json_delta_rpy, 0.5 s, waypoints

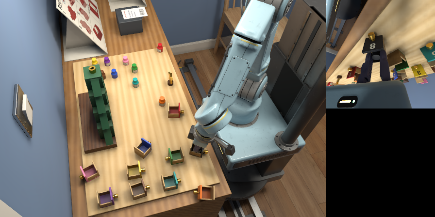R 323 193 856, 11 -8 -99, 55 84 -1, 18. Camera 552 618 1678, -16 -59 -79, -97 25 0

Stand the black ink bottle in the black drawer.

{"arm": {"position": {"x": 0.0, "y": 0.1, "z": -0.8}, "grip": 0.46}}
